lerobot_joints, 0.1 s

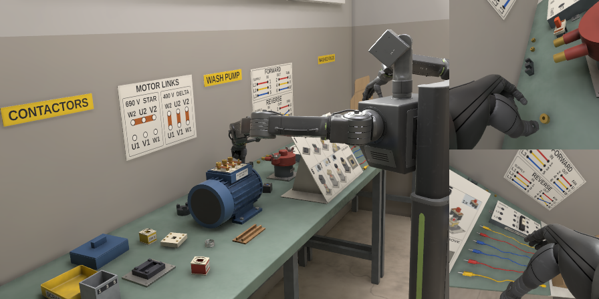R joints 170 74 -134 134 -83 81 -124, 383 -265 302, 0 0 -100, 100 0 0, 81, tips 13 -10 103, 18 89 104, 3 90 105, -11 90 102, -24 88 86. L joints 95 41 -109 66 108 -40 -12, 671 244 69, 0 -1 -100, -86 51 0, 19, tips 13 -17 105, 13 -62 105, 6 -36 62, -9 -34 55, -18 -32 50. Torso joints 639. Base. Camera -888 1335 599, 82 -52 -23, -55 -83 -7
{"right_j1.pos": 170.2, "right_j2.pos": 73.7, "right_j3.pos": -133.7, "right_j4.pos": 134.2, "right_j5.pos": -83.3, "right_j6.pos": 81.1, "right_j7.pos": -124.5, "right_grip.pos": 100, "right_thumb_x.pos": 12.6, "right_thumb_y.pos": -10.4, "right_thumb_z.pos": 103.3, "right_index_x.pos": 17.7, "right_index_y.pos": 89.0, "right_index_z.pos": 104.3, "right_middle_x.pos": 3.3, "right_middle_y.pos": 89.6, "right_middle_z.pos": 105.3, "right_ring_x.pos": -10.5, "right_ring_y.pos": 89.9, "right_ring_z.pos": 102.2, "right_little_x.pos": -23.7, "right_little_y.pos": 87.9, "right_little_z.pos": 85.8, "left_j1.pos": 94.7, "left_j2.pos": 41.1, "left_j3.pos": -109.4, "left_j4.pos": 66.0, "left_j5.pos": 107.6, "left_j6.pos": -39.9, "left_j7.pos": -11.7, "left_grip.pos": 24, "left_thumb_x.pos": 13.0, "left_thumb_y.pos": -17.3, "left_thumb_z.pos": 104.9, "left_index_x.pos": 12.9, "left_index_y.pos": -62.0, "left_index_z.pos": 105.4, "left_middle_x.pos": 5.5, "left_middle_y.pos": -36.4, "left_middle_z.pos": 62.3, "left_ring_x.pos": -8.7, "left_ring_y.pos": -33.5, "left_ring_z.pos": 55.4, "left_little_x.pos": -17.9, "left_little_y.pos": -32.5, "left_little_z.pos": 50.1, "t1.pos": 639.0, "forward.pos": 0.0, "left.pos": 0.0, "turn_left.pos": 0.0}

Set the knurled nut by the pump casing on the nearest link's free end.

{"right_j1.pos": 170.2, "right_j2.pos": 73.7, "right_j3.pos": -133.7, "right_j4.pos": 134.2, "right_j5.pos": -83.2, "right_j6.pos": 81.1, "right_j7.pos": -124.5, "right_grip.pos": 100, "right_thumb_x.pos": 12.5, "right_thumb_y.pos": -10.3, "right_thumb_z.pos": 103.3, "right_index_x.pos": 17.8, "right_index_y.pos": 89.0, "right_index_z.pos": 104.3, "right_middle_x.pos": 3.3, "right_middle_y.pos": 89.6, "right_middle_z.pos": 105.3, "right_ring_x.pos": -10.6, "right_ring_y.pos": 89.9, "right_ring_z.pos": 102.2, "right_little_x.pos": -23.7, "right_little_y.pos": 87.8, "right_little_z.pos": 85.8, "left_j1.pos": 94.0, "left_j2.pos": 41.0, "left_j3.pos": -109.9, "left_j4.pos": 66.2, "left_j5.pos": 106.5, "left_j6.pos": -38.5, "left_j7.pos": -10.8, "left_grip.pos": 24, "left_thumb_x.pos": 13.1, "left_thumb_y.pos": -17.1, "left_thumb_z.pos": 104.9, "left_index_x.pos": 13.0, "left_index_y.pos": -61.5, "left_index_z.pos": 105.4, "left_middle_x.pos": 5.5, "left_middle_y.pos": -36.1, "left_middle_z.pos": 61.8, "left_ring_x.pos": -8.8, "left_ring_y.pos": -33.6, "left_ring_z.pos": 55.4, "left_little_x.pos": -17.7, "left_little_y.pos": -32.4, "left_little_z.pos": 50.2, "t1.pos": 639.0, "forward.pos": 0.0, "left.pos": 0.0, "turn_left.pos": 0.0}
